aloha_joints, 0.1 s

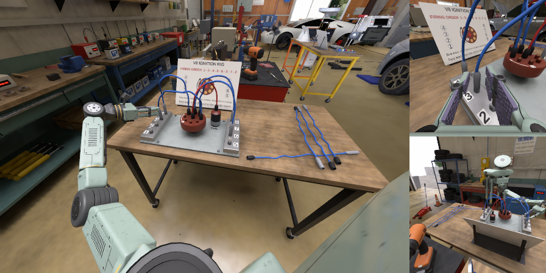R joints -31 70 46 59 67 79 62, 917 -112 974, 16 -94 -29, -98 -17 1, 33. Torso joints 614. Base. Head -29 41. Camera 230 -40 1351, 66 -36 -66, -48 -88 0
[-0.541, 1.217, 0.798, 1.025, 1.168, 1.371, 1.076, 0.27, 0.614, 0.000, 0.000, 0.000, -0.499, 0.722]

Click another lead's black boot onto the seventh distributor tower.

[-0.609, 1.234, 0.815, 1.158, 1.189, 1.371, 0.958, 0.27, 0.614, 0.000, 0.000, 0.000, -0.498, 0.722]
